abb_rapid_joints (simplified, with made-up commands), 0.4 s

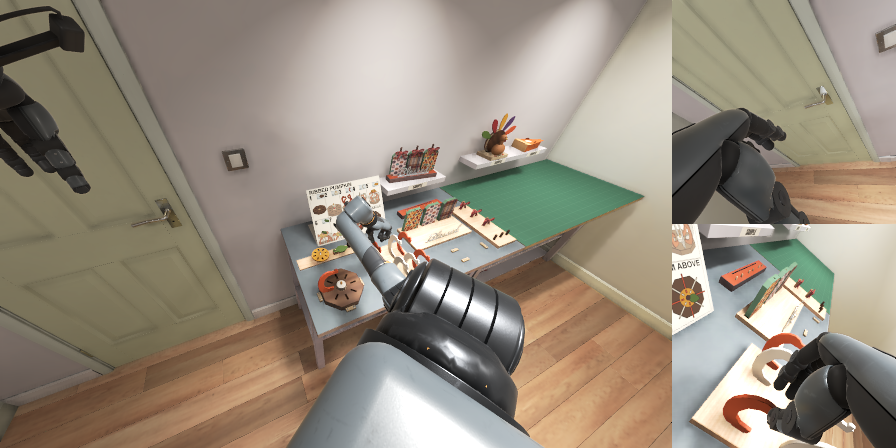R joints 5 30 26 72 -13 -92 91, 350 -698 174, -1 0 -100, -52 -86 1, 20, tips 16 29 123, 25 65 124, 6 65 125, -13 40 67. L joints 114 35 -68 65 -100 90 -125, 588 -79 661, 0 0 -100, -100 0 0, 96, tips 17 13 122, 29 -106 123, 6 -107 125, -18 -107 121. Torso joints 830. Camera 99 -68 814, 44 -62 -65, -81 -59 0
T_ROB_R: MoveAbsJ [5.4,29.8,26.2,71.6,-13.4,-91.5,90.5], v10, fine, tool0;
T_ROB_R: g_MoveTo 19.8;
T_ROB_R: Set_thumb [16.5,29.0,123.3];
T_ROB_R: Set_index [25.2,65.3,124.3];
T_ROB_R: Set_middle [5.6,65.3,124.6];
T_ROB_R: Set_ring [-13.1,40.4,66.6];
T_ROB_L: MoveAbsJ [113.6,34.6,-68.0,65.3,-100.4,90.0,-125.1], v10, fine, tool0;
T_ROB_L: g_MoveTo 96.0;
T_ROB_L: Set_thumb [16.9,12.6,122.0];
T_ROB_L: Set_index [29.1,-106.0,123.5];
T_ROB_L: Set_middle [5.6,-106.9,124.6];
T_ROB_L: Set_ring [-18.0,-107.0,121.0];
Set_torso [830.5];

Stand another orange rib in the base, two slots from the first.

T_ROB_R: MoveAbsJ [6.5,29.9,25.3,67.4,-13.6,-88.5,91.9], v50, fine, tool0;
T_ROB_R: g_MoveTo 11.2;
T_ROB_R: Set_thumb [16.5,33.0,123.3];
T_ROB_R: Set_index [25.2,61.3,124.3];
T_ROB_R: Set_middle [5.6,60.3,124.6];
T_ROB_R: Set_ring [-13.2,40.4,66.7];
T_ROB_L: MoveAbsJ [113.6,34.6,-67.9,65.4,-100.4,90.0,-125.1], v10, fine, tool0;
